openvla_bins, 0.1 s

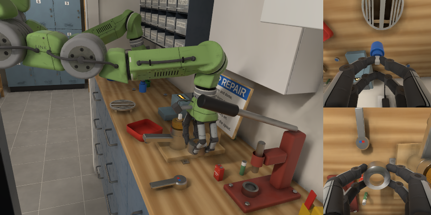R 105 109 729, -7 92 39, -35 -39 85, 36, tips 19 -26 145, 18 26 145, -18 26 145, -18 -28 146. L -71 -140 1138, 23 87 44, -22 -39 89, 4, tips 18 10 147, 18 -10 146, -18 -5 145, -18 5 145. Base. Camera 477, 6 -92 -39

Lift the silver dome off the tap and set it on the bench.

128 142 130 128 128 128 42 128 128 128 128 128 128 128 128 128 128 128 128 128 128 128 128 128 128 0 128 128 128 128 128 128 128 128 128 128 128 128 128 128 128
